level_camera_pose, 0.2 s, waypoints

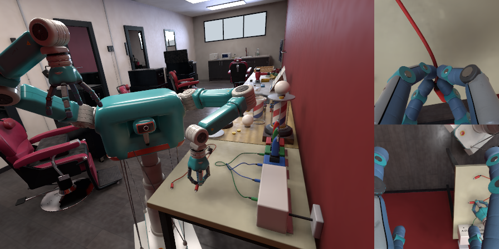R -367 135 568, 0 100 0, 95 0 31, 126, tips 0 -73 123, 72 0 123, 0 72 123, -72 0 123. L 3 515 637, -3 100 -4, 99 3 12, 9, tips 0 9 122, 8 0 122, 0 -13 121, -10 0 121. Base. Camera 574, -4 37 93, 100 9 0
R408534392500600500595500531126t500500500i500500500m500500500r500500500 L501629409497600496599503512009t500500500i500500500m500500500r500500500 B500500500

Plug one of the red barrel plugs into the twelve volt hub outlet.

L506628406497600493594505533000t500497499i495500497m500503499r502500499
